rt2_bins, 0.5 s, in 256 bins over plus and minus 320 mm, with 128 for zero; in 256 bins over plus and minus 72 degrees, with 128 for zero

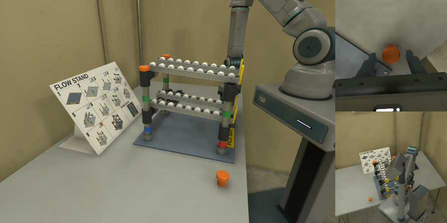R 181 -302 801, 0 0 -100, -96 -26 0, 62. Base. Camera 680 560 1227, -19 -88 -43, -98 21 0

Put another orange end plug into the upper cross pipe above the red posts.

0 128 128 124 128 128 128 111 128 128 128
